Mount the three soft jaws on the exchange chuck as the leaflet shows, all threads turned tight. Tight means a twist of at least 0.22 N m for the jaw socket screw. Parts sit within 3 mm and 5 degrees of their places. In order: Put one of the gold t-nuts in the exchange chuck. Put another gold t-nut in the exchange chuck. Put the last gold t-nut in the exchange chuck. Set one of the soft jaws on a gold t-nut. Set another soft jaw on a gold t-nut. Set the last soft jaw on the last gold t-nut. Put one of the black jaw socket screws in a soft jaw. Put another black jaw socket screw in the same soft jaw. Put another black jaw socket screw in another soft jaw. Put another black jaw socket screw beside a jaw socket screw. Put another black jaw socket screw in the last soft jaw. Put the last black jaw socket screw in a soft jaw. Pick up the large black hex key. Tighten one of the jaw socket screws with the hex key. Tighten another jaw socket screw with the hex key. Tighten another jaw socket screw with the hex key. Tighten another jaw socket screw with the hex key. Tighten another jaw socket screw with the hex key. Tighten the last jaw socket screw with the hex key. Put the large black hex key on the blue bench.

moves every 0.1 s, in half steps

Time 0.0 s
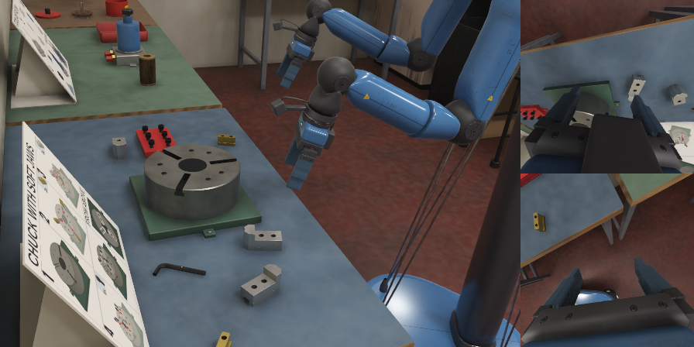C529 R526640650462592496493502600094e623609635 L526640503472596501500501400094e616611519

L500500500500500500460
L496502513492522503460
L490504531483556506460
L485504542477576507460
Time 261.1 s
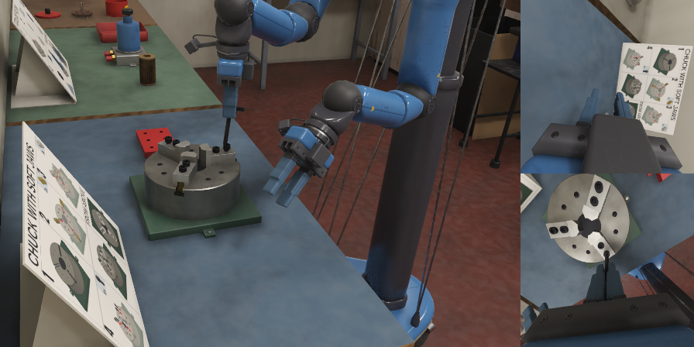C529 R491618526500600500507500600007e529581592 L515631463448564444433428480030e598612553

hold
hold
R500500500
R502492502500496498500
R506490503500478498500
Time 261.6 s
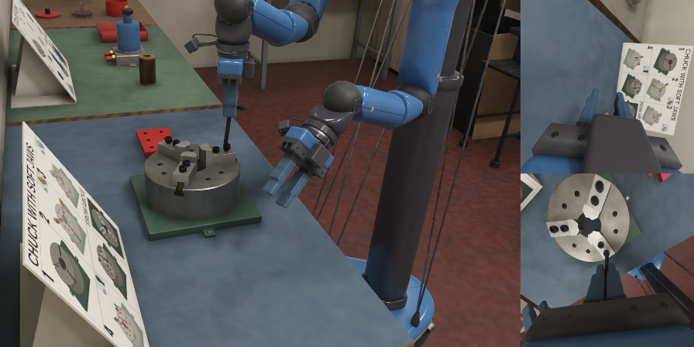C529 R491617526500600500506500600007e529581593 L515631462448564444433428480030e598612553

R509492505500460500500
R511496505500454502500
R511496505500458500500
R508498503500470500500
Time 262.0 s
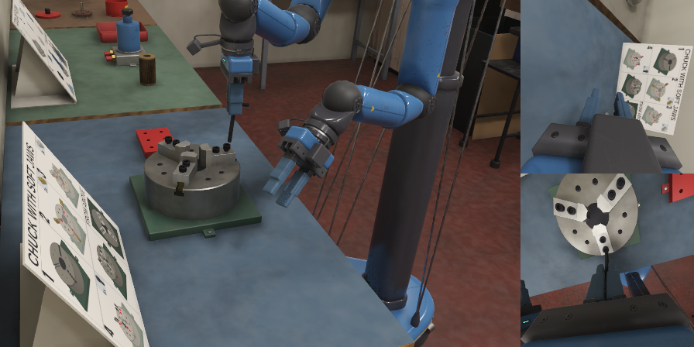C529 R493616527500600500472500596007e530582593 L515631462448564444433428480030e598612553

R504498501500482500500
R500498502500492500500
hold
R500500502500498500500
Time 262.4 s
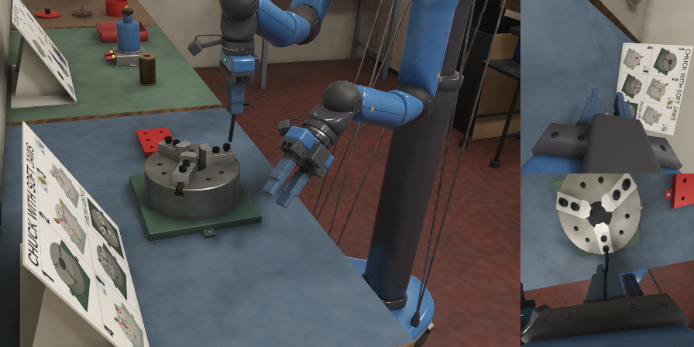C529 R493616527500600500467500594007e531582593 L515631462448564444433428480030e598612553

hold
hold
hold
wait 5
R496500497500516500500
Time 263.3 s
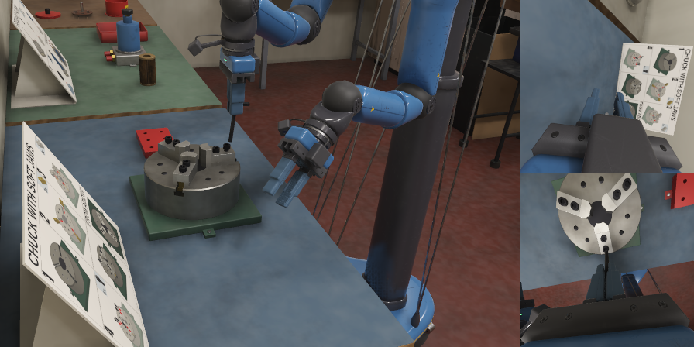C529 R494616527500600500466500594007e531583594 L515631462448564444433428480030e598612553

R489502495500530500500
R487502496500534500500
R489502495500532500500
R494502497500520500500
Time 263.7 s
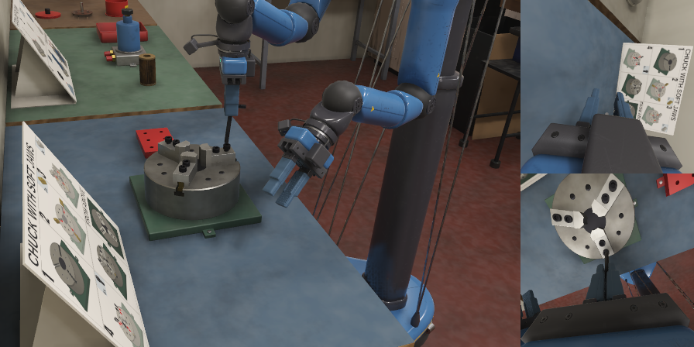C529 R491617526500600500489500599007e529581593 L515631462448564444433428480030e598612553

hold
R500502500
R500506500500500500500
R500508500
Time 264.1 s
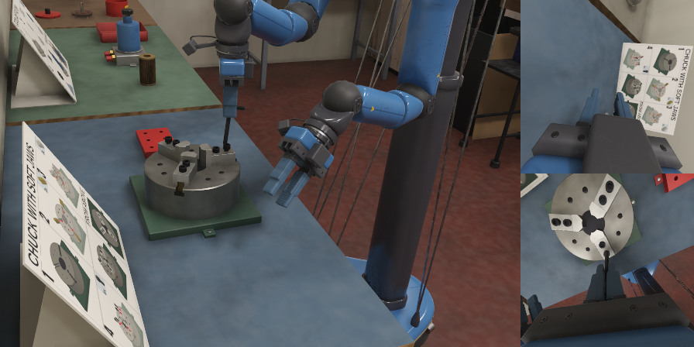C529 R491618526500600500493500600007e529581592 L515631462448564444433428480030e598612553

R502506500
hold
hold
hold
R500502500
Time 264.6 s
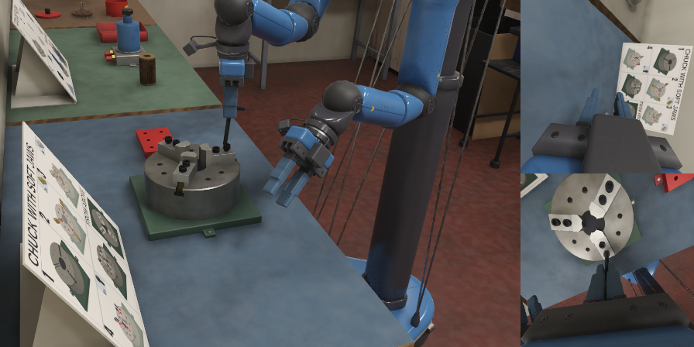C529 R491618526500600500493500600007e529581592 L515631463448564444433428480030e598612553

R500496500
hold
R500496500
R502500502
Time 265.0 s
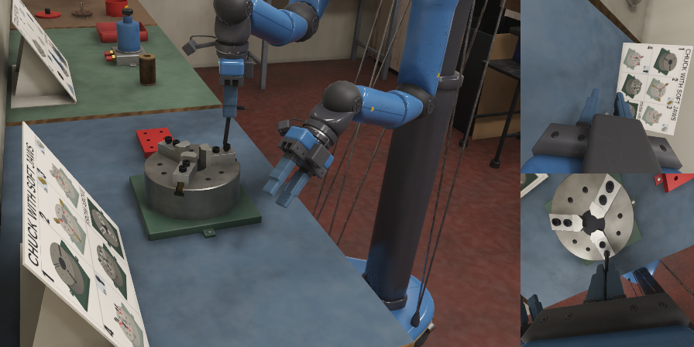C529 R491618526500600500493500600007e529581592 L515631462448564444433428480030e598612553

R502502502
R500506500
R500506500
R500506500
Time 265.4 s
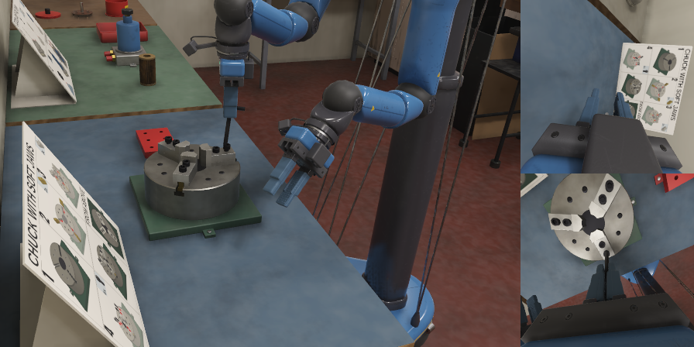C529 R491618526500600500493500600007e529581592 L515631463448564444433428480030e598612553

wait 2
R500502500
R500496500
hold
R500496500
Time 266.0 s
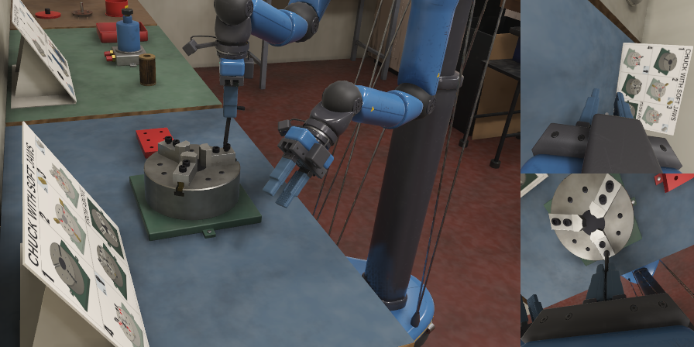C529 R491618526500600500492500600007e529581592 L515631462448564444433428480030e598612553

R500500500
R500502500
R500504500
R500506500
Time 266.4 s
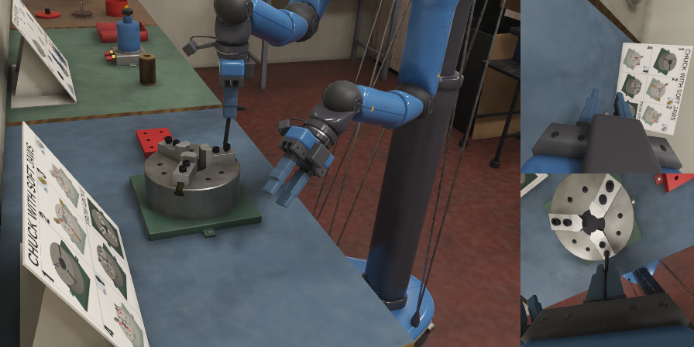C529 R491618526500600500492500600007e529581592 L515631462448564444433428480030e598612553

hold
hold
R500498502500498500500
R502490502500492500500
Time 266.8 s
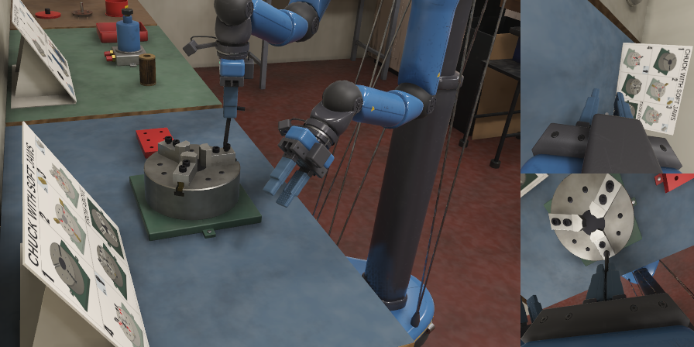C529 R491618526500600500492500600007e529581593 L515631463448564444433428480030e598612553

R508490503500476500500
R515494506500464500500
R513496506500468500500
R509496505500480500500
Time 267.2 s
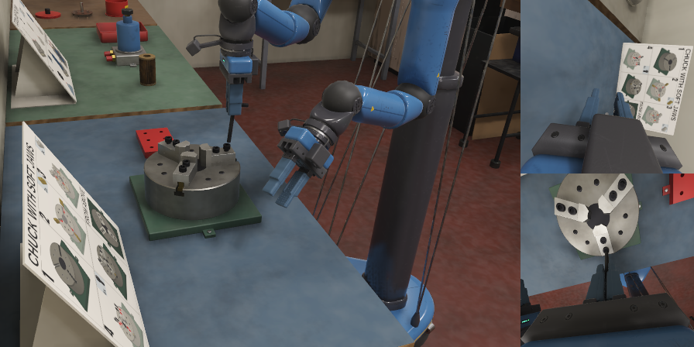C529 R493617527500600500471500596007e530582593 L515631462448564444433428480030e598612553

R504498501500490500500
hold
hold
hold
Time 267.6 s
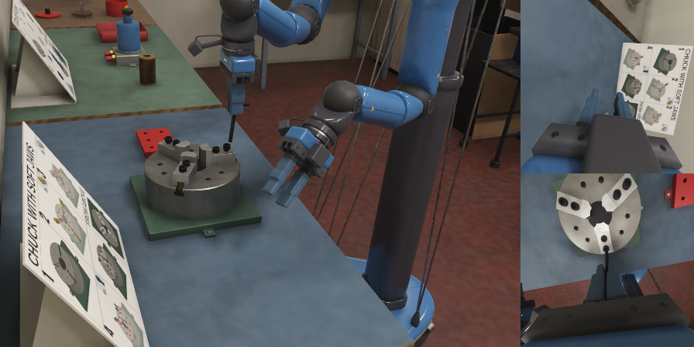C529 R493616527500600500467500594007e531582593 L515631462448564444433428480030e598612553

hold
hold
hold
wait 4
R496500499500522500500
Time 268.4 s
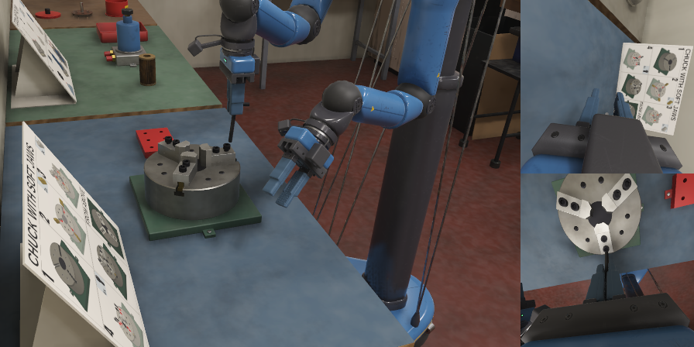C529 R493616527500600500469500595007e531582593 L515631462448564444433428480030e598612553

R489502495500546500500
R487502496500556500500
R487502496500552500500
R494502497500530500500
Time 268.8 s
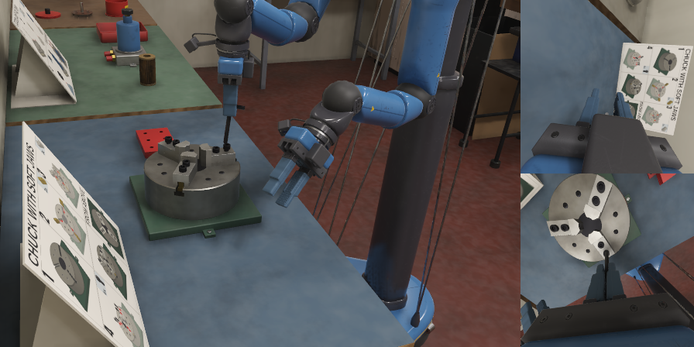C529 R491617526500600500507500600007e529581592 L515631462448564444433428480030e598612553

R498502498500510500500
R500502500
R502504500
R502506502
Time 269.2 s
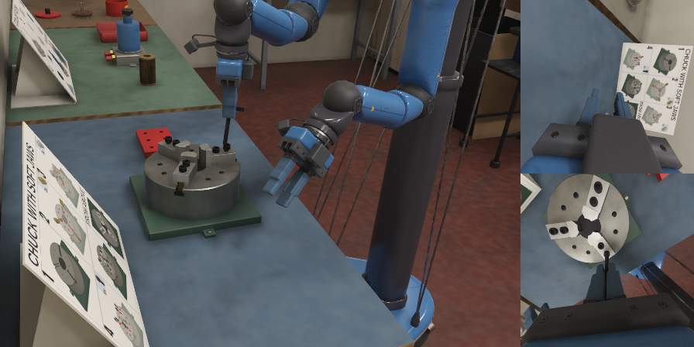C529 R491618526500600500509500600007e529580592 L515631462448564444433428480030e598612553

R500506500
R500506500
hold
hold
R500502502
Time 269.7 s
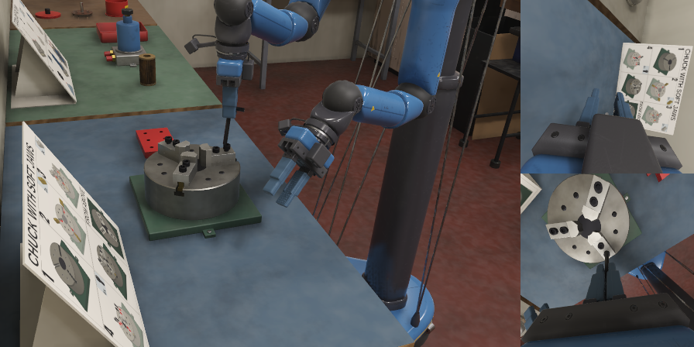C529 R491618526500600500509500600007e529580592 L515631463448564444433428480030e598612553

R500496502
hold
R502496500
R502500500
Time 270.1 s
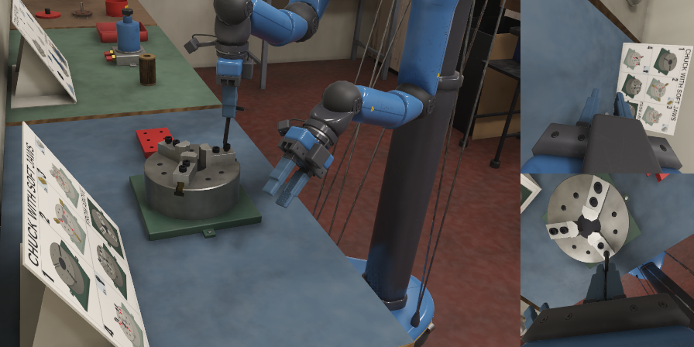C529 R491618526500600500508500600007e529581592 L515631462448564444433428480030e598612553

R500502500
R500506500
R500506500
hold
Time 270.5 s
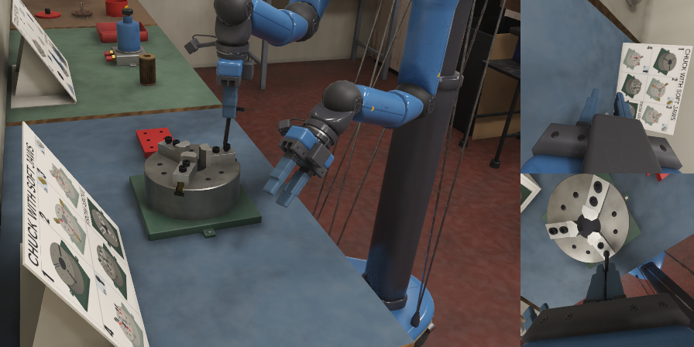C529 R491618526500600500508500600007e529580592 L515631463448564444433428480030e598612553

hold
R500500500
R500492500500496500500
R504490503500478500500
R511492505500458500500
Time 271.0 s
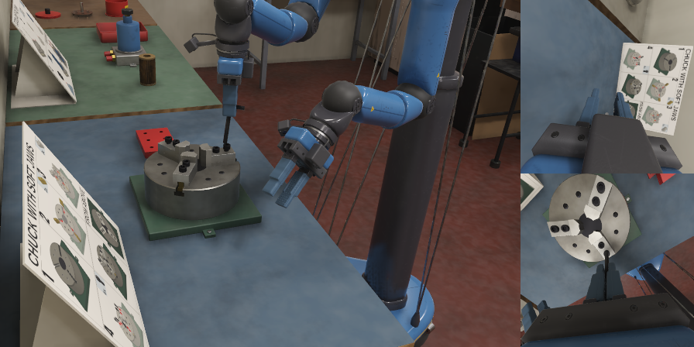C529 R491617526500600500501500600007e529581592 L515631462448564444433428480030e598612553

R513496506500452500500
R511496505500458500500
R506498503500470500500
R504498501500482500500
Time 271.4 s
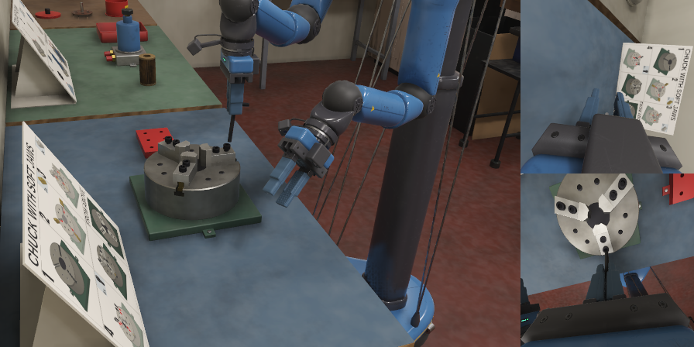C529 R493616527500600500470500596007e530582593 L515631463448564444433428480030e598612553

R502500502500490500500
hold
hold
hold
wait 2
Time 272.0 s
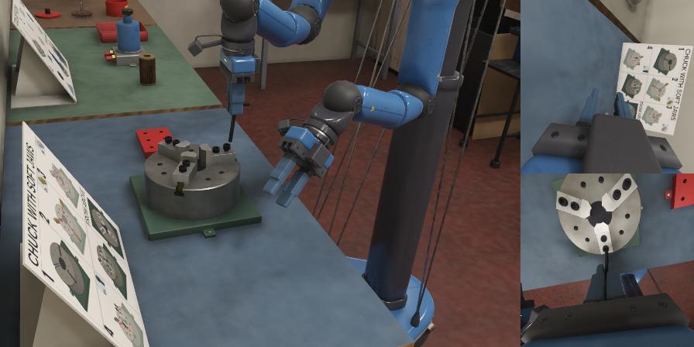C529 R493616527500600500466500594007e531582593 L515631462448564444433428480030e598612553

hold
R500498500
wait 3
R496500499500514500500
R489502495500530500500
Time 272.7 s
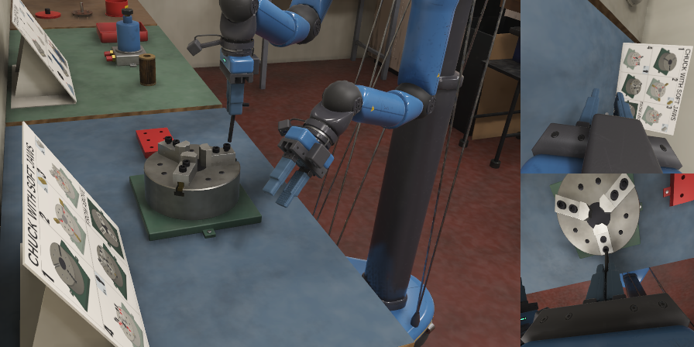C529 R493616527500600500470500596007e530582593 L515631462448564444433428480030e598612553

R487502496500536500500
R489502495500534500500
R494502497500520500500
R498502498
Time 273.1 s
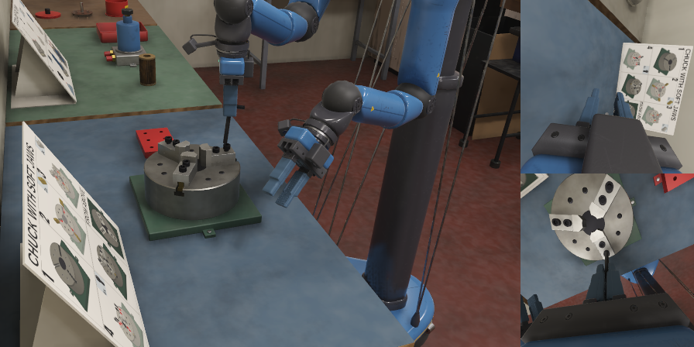C529 R491617526500600500493500600007e529580592 L515631462448564444433428480030e598612553

R500504500
R502504502
R502506502
R500506500
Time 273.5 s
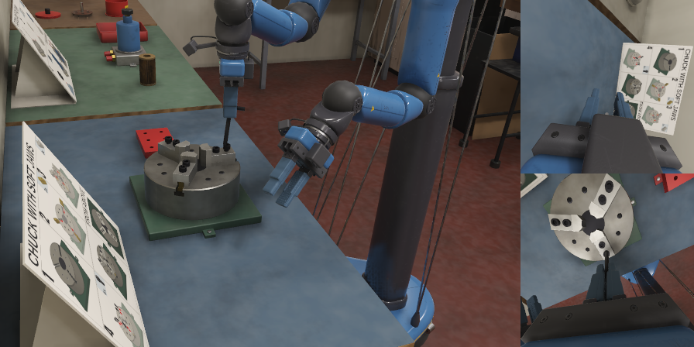C529 R491618526500600500493500600007e529581592 L515631463448564444433428480030e598612553

hold
hold
hold
R500500500
R500496500
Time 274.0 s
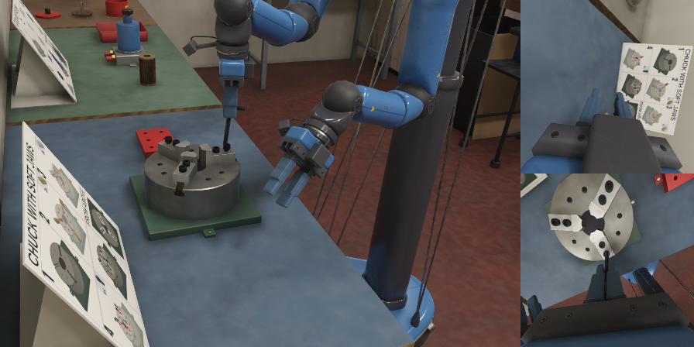C529 R491618526500600500493500600007e529581592 L515631463448564444433428480030e598612553

R500494500
hold
R500500500
R500504500
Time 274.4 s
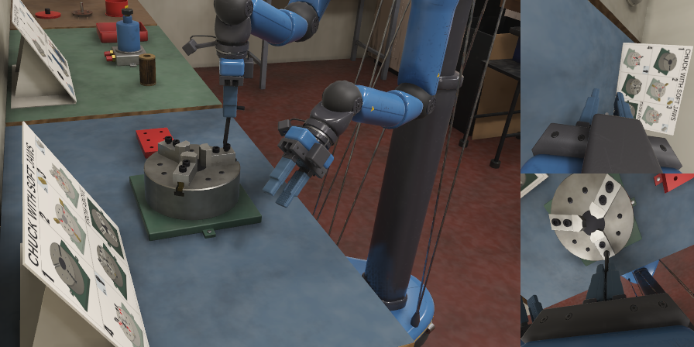C529 R491618526500600500493500600007e529580592 L515631462448564444433428480030e598612553

R500506500
R500506500
hold
R500506500
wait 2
R502498502500498500500
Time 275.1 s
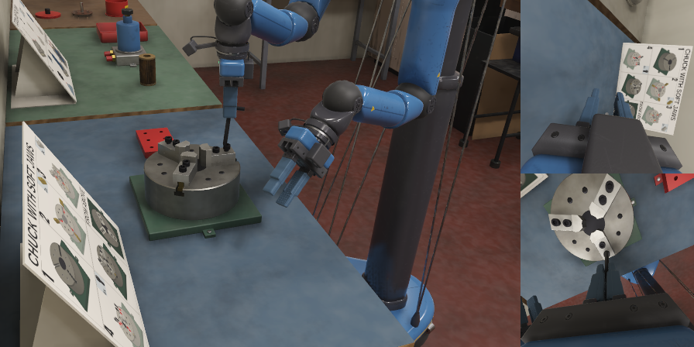C529 R491618526500600500493500600007e529580592 L515631463448564444433428480030e598612553

R504490501500492500500
R508488503500476500500
R513492506500462500500
R513498506500468500500
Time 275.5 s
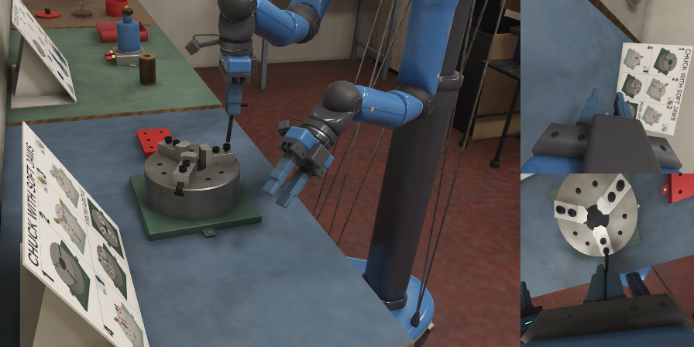C529 R493616527500600500473500596007e530582593 L515631462448564444433428480030e598612553

R509498505500480498500
R504498501500490498500
R500500500500496500500
hold
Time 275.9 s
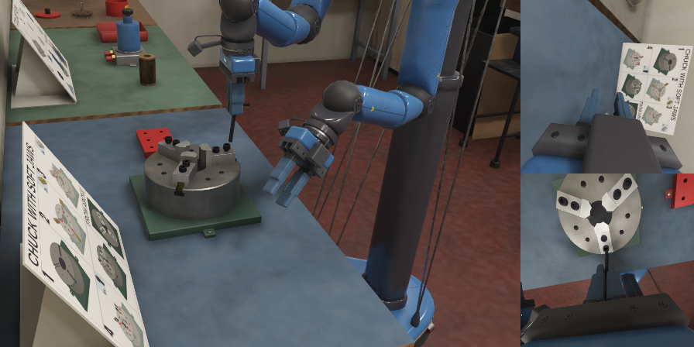C529 R494616527500600500466500594007e530582593 L515631462448564444433428480030e598612553

hold
hold
R500498502
hold
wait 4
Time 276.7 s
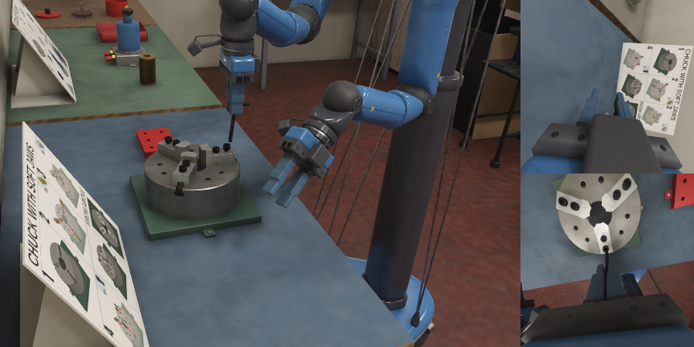C529 R493616527500600500466500594007e530582593 L515631462448564444433428480030e598612553

R496500497500520500500
R491502495500538500500
R487502496500544500500
R489502495500542500500
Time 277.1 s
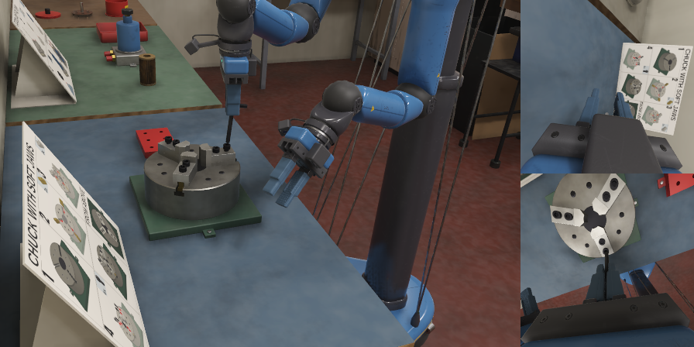C529 R492617526501600500489500599007e529581593 L515631462448564444433428480030e598612553

R494502497498526500500
hold
R500504500
R502506500
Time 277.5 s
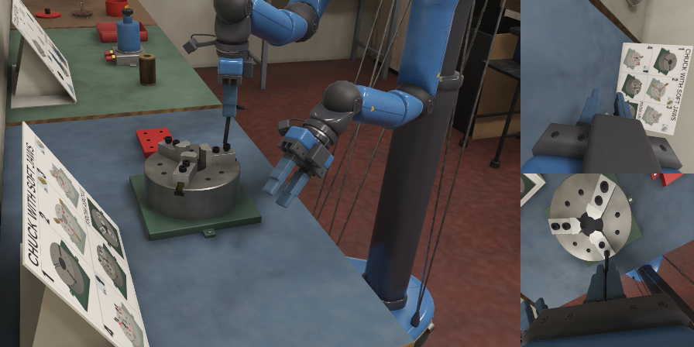C529 R491618526500600499500501600007e529581593 L515631462448564444433428480030e598612553

R502506500
R500506500
hold
hold
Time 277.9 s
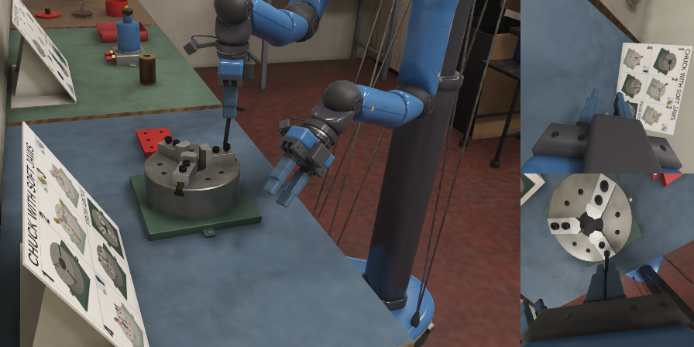C529 R491618526500600499500501600007e529581593 L515631463448564444433428480030e598612553

R500506500502500500500
hold
R500506502500500500500
hold
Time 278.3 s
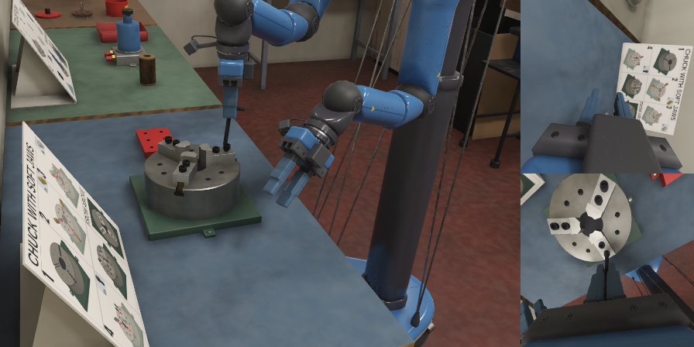C529 R491618526500600500500500600007e529581592 L515631462448564444433428480030e598612553

hold
R500500500
R500496500
R500494500
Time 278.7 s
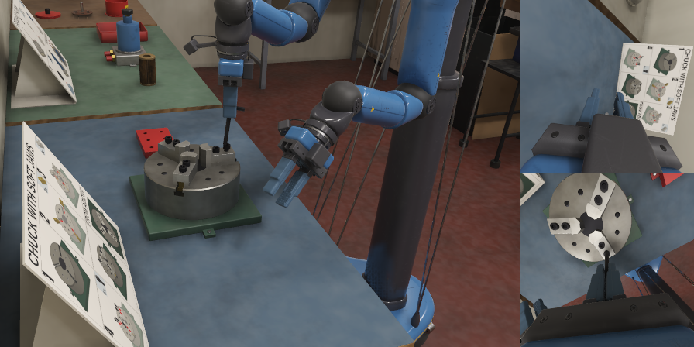C529 R491618526500600500500500600007e529581592 L515631462448564444433428480030e598612553

hold
R502500502
R502504502
R500506500
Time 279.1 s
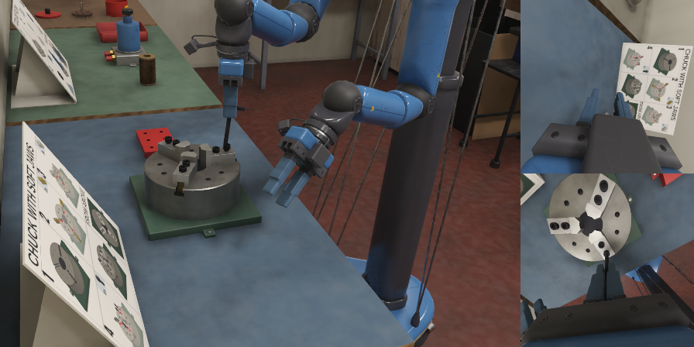C529 R491618526500600500500500600007e529581593 L515631462448564444433428480030e598612553

R500506500
R500506500
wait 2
R498500500
R498496500
